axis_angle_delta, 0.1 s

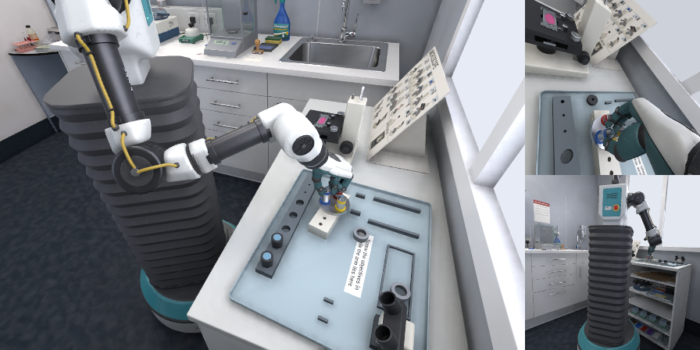R 454 -334 906, 0 1 -100, 98 18 0, 14, tips 15 32 124, 24 62 125, 6 60 125, -10 41 58, -21 39 53. Base. Camera 224 -801 1382, 11 76 -65, 99 -16 -3

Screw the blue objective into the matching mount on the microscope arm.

position: 0.0 0.0 0.0; rotation: -0.02 0.00 -1.00 28.0; gripper: 0.1; thumb: 0.1 1.0 -0.3; index: -0.1 -0.6 -0.2; middle: 0.0 -0.6 -0.2; ring: 0.0 0.1 -0.2; little: 0.0 0.1 -0.1
base: 0.0 0.0 0.0
